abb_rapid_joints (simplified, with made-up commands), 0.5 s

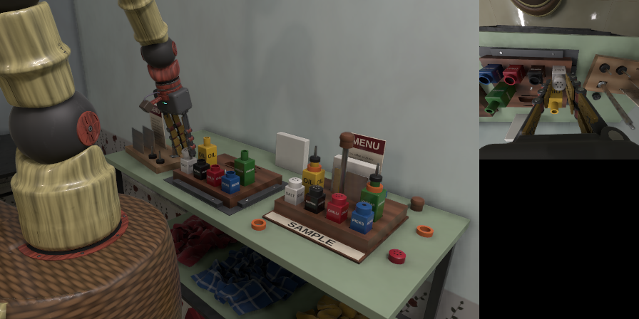R joints -18 -15 46 112 -15 25 40, 460 109 106, 25 -4 -97, 15 99 0, 30. Torso joints 213. Base. Camera -282 -547 460, 78 50 -37, 54 -84 1
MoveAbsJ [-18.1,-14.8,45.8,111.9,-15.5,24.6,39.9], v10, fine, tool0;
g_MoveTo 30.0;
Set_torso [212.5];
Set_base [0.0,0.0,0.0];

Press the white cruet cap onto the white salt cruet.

MoveAbsJ [-17.0,-11.6,44.3,110.1,-10.7,27.1,34.4], v30, fine, tool0;
g_MoveTo 20.6;
